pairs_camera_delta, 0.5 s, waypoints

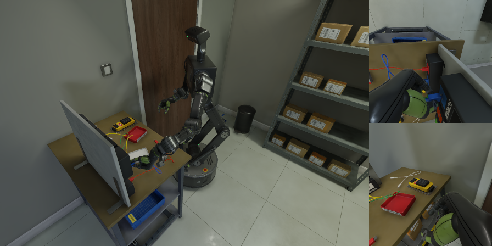R -178 -90 1425, -31 95 -9, -91 -27 31, 19, tips 15 23 124, 15 71 125, 6 43 74, -10 41 66, -21 39 59. L -255 197 880, -99 4 10, -9 -81 -58, 1, tips 16 -36 124, 16 -57 126, 7 -45 62, -10 -44 56, -22 -42 51. Base. Camera 909, 3 -80 -60

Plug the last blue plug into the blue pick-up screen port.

R: position x=+0 y=+0 z=+0 rotation rx=+0.0 ry=+0.0 rz=+0.1 grip=+1 thumb thumb_x=+0 thumb_y=+0 thumb_z=+0 index index_x=+0 index_y=+0 index_z=+0 middle middle_x=+0 middle_y=+0 middle_z=-1 ring ring_x=+0 ring_y=+1 ring_z=-1 little little_x=+1 little_y=+0 little_z=-1 | L: position x=-4 y=-1 z=-5 rotation rx=+0.8 ry=+0.2 rz=-0.1 grip=-1 thumb thumb_x=+4 thumb_y=-24 thumb_z=-10 index index_x=+5 index_y=+26 index_z=-12 middle middle_x=+0 middle_y=+0 middle_z=+0 ring ring_x=+0 ring_y=+0 ring_z=+0 little little_x=+0 little_y=+0 little_z=+0 | base forward=+0 left=+0 turn_left=+0.0
